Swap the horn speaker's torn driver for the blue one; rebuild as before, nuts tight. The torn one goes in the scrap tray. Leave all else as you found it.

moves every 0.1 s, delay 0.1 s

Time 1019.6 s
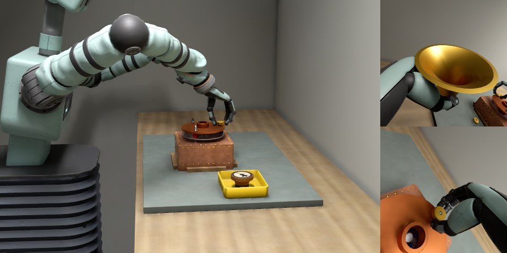C515 R520596639499600500598501520019t513526603i520559605m505557604e464523575 L493571744509531405400500490028t513481604i520442605m505441605e396585791

R499499499500557499500t502515495i499491498m500492498
R500499499499558500500t502516495i499490498
R500499499499558500500t502517494
R500499498499558499500i498492498
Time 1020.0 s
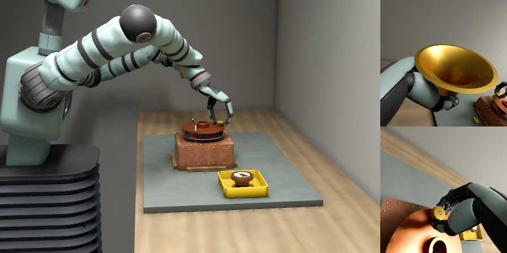C515 R520596640499600500579501439018t512525604i521557605m505555604e468521596 L493571744509531405400501490028t513481604i520442605m505441605e397585791

R500499497500558499500
R500499497500558500500
R500499497500558500500t504520493
R499499496500557500500
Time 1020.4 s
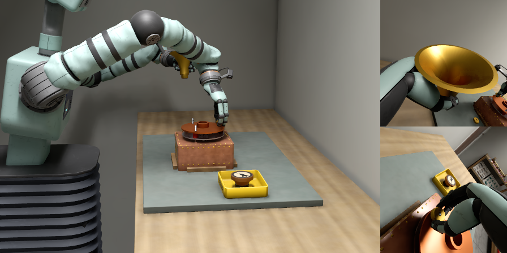C515 R520596640500600500504500400018t511524604i520556605m505554604e471529614 L493572744509531405400500490028t513481604i520442605m505441605e397585791

R499499496500557500500t505519494i499494499
R499499495499558500500
R498499495500556500500t506520493
R497500496500552499500
